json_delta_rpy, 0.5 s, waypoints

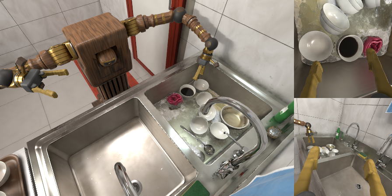R 388 -299 502, 62 78 -7, 78 -63 -2, 100. L 506 441 193, 13 -32 -94, 27 -90 34, 99. Camera 922 -236 946, -50 31 -81, 57 82 -3

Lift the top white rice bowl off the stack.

{"right": {"position": {"x": 0.0, "y": 0.0, "z": -0.1}, "rotation": {"roll": 0.0, "pitch": 0.0, "yaw": 0.1}}, "left": {"position": {"x": -10.3, "y": -16.2, "z": -94.1}, "rotation": {"roll": 3.0, "pitch": 1.0, "yaw": -6.9}, "grip": 0.18}}
